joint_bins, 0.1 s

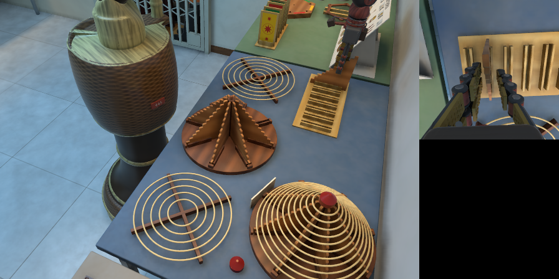R joints -50 64 12 43 0 61 27, 552 632 109, 0 0 -100, 40 -92 0, 24. Torso joints 289. Base. Camera 987 -455 825, -50 46 -73, 67 74 0

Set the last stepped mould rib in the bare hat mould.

128 128 128 128 128 128 128 46 128 128 128 128
